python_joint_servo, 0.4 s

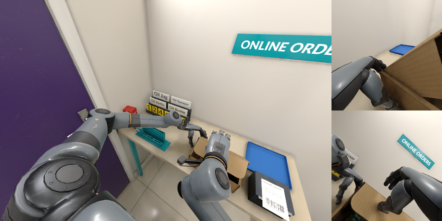R joints 16 13 -59 126 -46 -89 57, 471 12 214, 58 -3 -82, 81 -4 58, 45, tips 16 16 124, 26 77 124, 6 77 125, -15 78 121. L joints 52 59 -76 80 -40 30 142, 584 81 61, -21 -49 -85, -82 57 -12, 78, tips 17 1 123, 28 -94 125, 6 -94 125, -17 -94 121. Torso joints 662. Base. Camera 125 43 611, 69 40 -60, 50 -87 0
right.servo_j([0.284, 0.219, -1.035, 2.200, -0.795, -1.559, 1.001])
right.gripper.move(0.045)
right.move_thumb(0.016, 0.016, 0.124)
right.move_index(0.026, 0.077, 0.124)
right.move_middle(0.006, 0.077, 0.125)
right.move_ring(-0.015, 0.078, 0.121)
left.servo_j([0.908, 1.032, -1.322, 1.404, -0.697, 0.523, 2.476])
left.gripper.move(0.078)
left.move_thumb(0.017, 0.001, 0.123)
left.move_index(0.028, -0.094, 0.125)
left.move_middle(0.006, -0.094, 0.125)
left.move_ring(-0.017, -0.094, 0.121)
torso.move(0.662)
base.move(0.000, 0.000, 0.000)

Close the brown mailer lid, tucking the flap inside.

right.servo_j([0.292, 0.233, -1.053, 2.122, -0.825, -1.574, 1.101])
right.gripper.move(0.046)
right.move_thumb(0.017, 0.015, 0.124)
right.move_index(0.026, 0.078, 0.125)
left.servo_j([0.903, 1.041, -1.321, 1.419, -0.699, 0.517, 2.478])
left.gripper.move(0.079)
left.move_thumb(0.017, 0.001, 0.124)
left.move_index(0.028, -0.093, 0.124)
left.move_middle(0.006, -0.095, 0.125)
